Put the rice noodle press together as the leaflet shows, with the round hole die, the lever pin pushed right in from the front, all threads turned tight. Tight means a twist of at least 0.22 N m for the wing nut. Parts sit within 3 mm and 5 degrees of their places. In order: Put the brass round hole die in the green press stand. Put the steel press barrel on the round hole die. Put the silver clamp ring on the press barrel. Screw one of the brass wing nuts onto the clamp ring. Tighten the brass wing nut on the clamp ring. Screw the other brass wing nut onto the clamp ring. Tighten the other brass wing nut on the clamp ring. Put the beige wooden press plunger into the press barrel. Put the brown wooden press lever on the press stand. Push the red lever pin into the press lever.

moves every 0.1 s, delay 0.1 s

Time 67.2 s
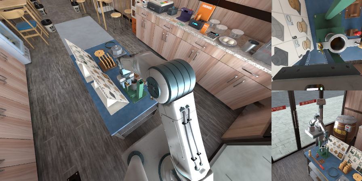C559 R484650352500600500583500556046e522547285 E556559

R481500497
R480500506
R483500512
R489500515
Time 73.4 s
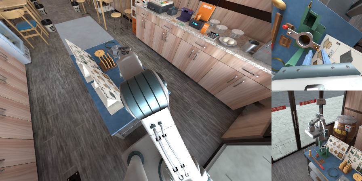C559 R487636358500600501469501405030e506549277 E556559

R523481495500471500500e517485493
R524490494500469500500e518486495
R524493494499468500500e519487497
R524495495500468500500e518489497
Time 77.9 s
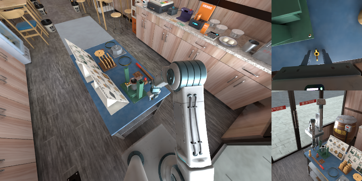C559 R540694345500600500587500549036e542559299 E556559

R500500500
hold
hold
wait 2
R500485500
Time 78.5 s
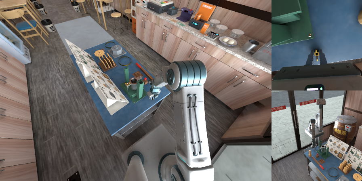C559 R540694345500600500587500549016e542559299 E556559

R500469500
R499451501500498500500
R498442501500496500500
R496435505500493500500
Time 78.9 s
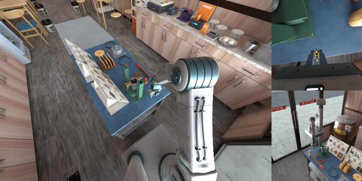C559 R539680345500600500587500550016e542552294 E556559

R493435507500489500500
R489438513500483500500
R485445517500477499500
R481458520500472500500e498495495
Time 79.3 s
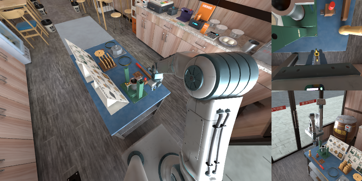C559 R536654349500600501576500565016e544540282 E556559

R479471522500469500500
R478483523500468500500
R479488524500469500500
R479490523500469501500
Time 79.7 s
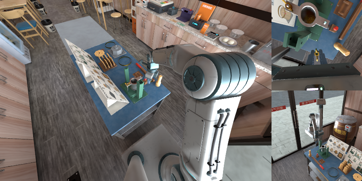C559 R527643358500600500541500591016e543540282 E556559

R479490523500469501500
R479490523500468500500
R479490522501469500500
R480491521501471501500
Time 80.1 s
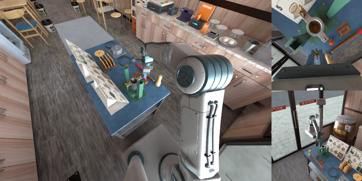C559 R519639368500600499498501600016e543546289 E556559

R483494519500474501500
R486504516500479501500
R489514512500484500500
R494519506501491500500
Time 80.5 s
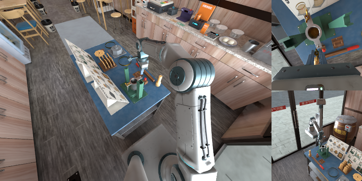C559 R512639375499600499464500593016e542553295 E556559

R498518502
R500512500
R500507500500500500500
R500503500
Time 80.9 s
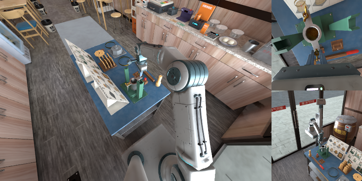C559 R511645376500600500459500591016e541557298 E556559

hold
R500500499
hold
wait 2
R501506500
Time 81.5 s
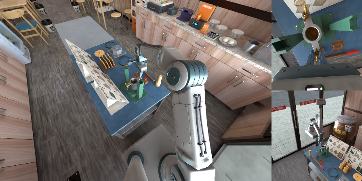C559 R511646376500600500459500591016e541558298 E556559

R501512500500500499500
R501514500
R500510500
R500508499501500500500
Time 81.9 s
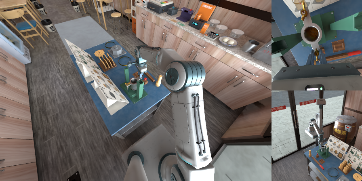C559 R511650376500600500459500591016e541559299 E556559

R500507500501502500500
R500505500500511500500
R500502500500523500500
R500501500500538500500
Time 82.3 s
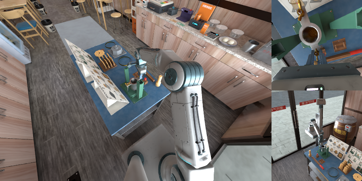C559 R511652376501600500468500595016e540560300 E556559

R500501500500550500500e485499497
R500501500499556500500
R500501500499557500500
R500501500499557500500
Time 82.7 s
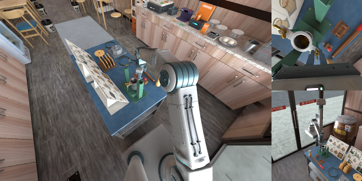C559 R511652377500600500536500593016e535559299 E556559

R500501499499555499500
R500501499499546499500
R500501499499534500500
R499501499499519500500
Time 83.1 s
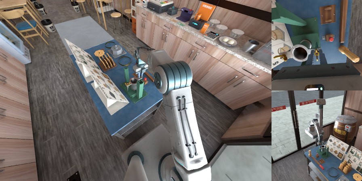C559 R511652377500600500588500548016e530559297 E556559

hold
hold
hold
hold
R499501499499500501530
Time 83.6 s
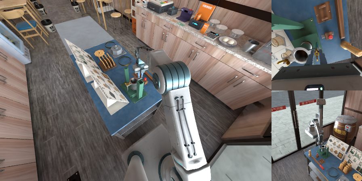C559 R511652377500600500592500538016e529559297 E556559

hold
hold
hold
R502497500
R505491501
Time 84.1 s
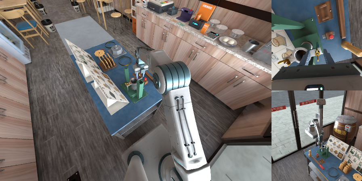C559 R511652377499600499593501538046e529560298 E556559

R507489507
R507493516
R507499520
R509501518
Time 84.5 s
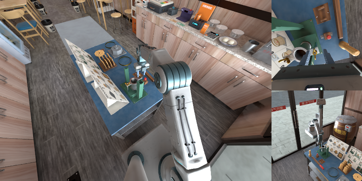C559 R513649380499600499593501538046e531561299 E556559

R513499510
R518499503
R519500495
R518500486
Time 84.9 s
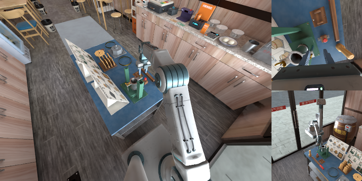C559 R518649384499600499592501538046e533565302 E556559

R511499480
R505499477e497478485
R496499479e493483487
R487499485e492490491
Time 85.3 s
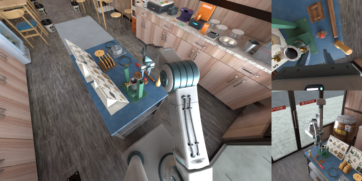C559 R522650378499600499593501538046e535557297 E556559

R483500493
R481500501
R482500509
R485501517
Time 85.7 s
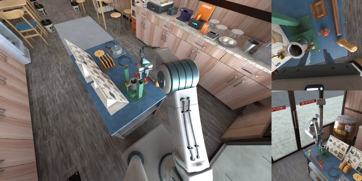C559 R517650375500600499593500538045e531556295 E556559

R492500522
R501501522
R509500517
R515500510
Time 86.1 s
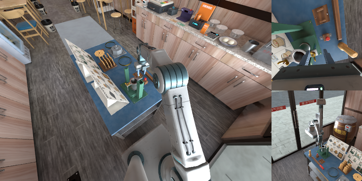C559 R514650382500600498592501538046e530564300 E556559

R517500502501500500500
R520500493
R517500485
R511500479
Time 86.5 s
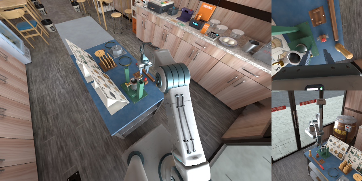C559 R520650383499600499592501538046e534563301 E556559

R503500478
R495499480
R486499487
R481500495
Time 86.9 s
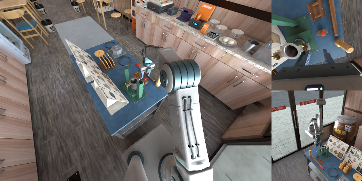C559 R522650376500600499593501538046e534556296 E556559

R480500503
R482500511
R487500518
R494500522
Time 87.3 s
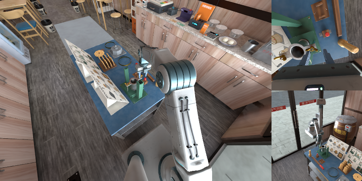C559 R515650376500600499592501538046e531558297 E556559

R503501521
R511500516
R517500508
R519500499
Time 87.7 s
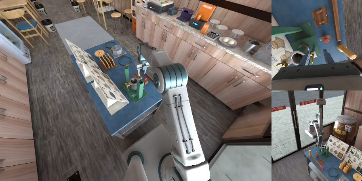C559 R515650384500600499592501538047e531565302 E556559

R520500491
R516500483
R510500479
R503500477
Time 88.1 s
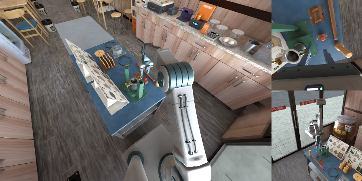C559 R521650381499600499592501538046e535561299 E556559

R494499482
R485499489
R481500496
R480500504
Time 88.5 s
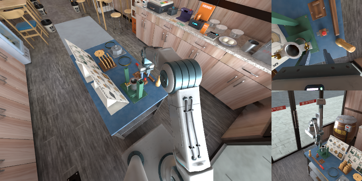C559 R520650375500600500593500538045e534555295 E556559

R483500512
R488500519
R495500522
R504500521
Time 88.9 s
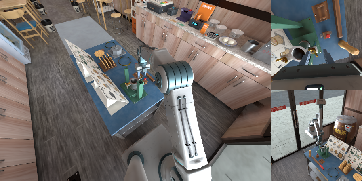C559 R514650379500600499592501538046e531560298 E556559

R512500514
R517500507
R520500498
R520500489
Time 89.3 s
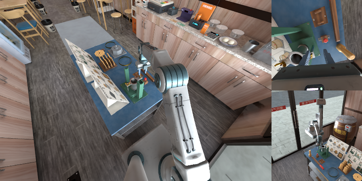C559 R517650384499600499592501538047e533565302 E556559

R515500484e503481488
R509500482
R504500484
R500500488
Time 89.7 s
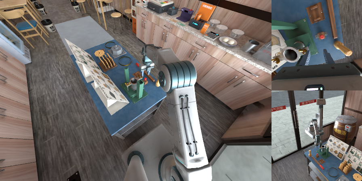C559 R523651379499600500593501538046e535559298 E556559

R497496493
R498490498
R489487500
R472491500
